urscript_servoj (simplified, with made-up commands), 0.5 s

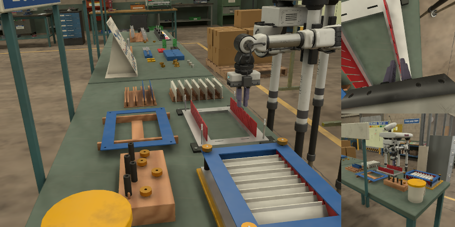R joints -114 101 86 112 78 89 90, 487 380 84, 0 0 -100, -100 -3 0, 14. Torso joints 687. Base. Camera 881 1482 488, -10 -93 -36, -99 12 -3
servoj([-1.9928, 1.7709, 1.5038, 1.9609, 1.3625, 1.5572, 1.5681])
rq_move(223)
set_torso([0.687])
set_base([0.000, 0.000, 0.0000])

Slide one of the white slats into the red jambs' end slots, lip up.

servoj([-1.9740, 1.8463, 1.4732, 2.0327, 1.2715, 1.5565, 1.1258])
rq_move(214)
set_base([0.000, 0.000, 0.0001])
